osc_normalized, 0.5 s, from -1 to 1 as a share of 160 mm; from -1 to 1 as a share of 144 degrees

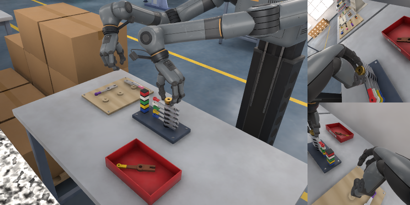R 637 -275 161, -22 24 -94, 86 50 -7, 22, tips 17 20 107, 26 73 109, 6 44 75, -13 40 67. L 604 -7 134, 1 0 -100, 18 -98 0, 25, tips 17 -26 123, 26 -69 125, 6 -66 125, -13 -40 66. Base. Camera 1130 561 619, -53 -65 -55, -78 62 2

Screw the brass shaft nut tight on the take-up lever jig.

[0.000, 0.000, 0.000, 0.000, 0.000, 0.000, 0.54, 0.000, 0.000, 0.000, 0.000, 0.000, 0.000, 0.000, 0.000, 0.000, 0.000, 0.000, 0.000, -0.003, 0.005, -0.001, 0.002, -0.001, -0.396, 0.86, 0.010, -0.109, -0.031, -0.007, 0.063, -0.016, 0.000, 0.040, -0.020, 0.000, 0.000, -0.033, 0.000, 0.000, 0.000]
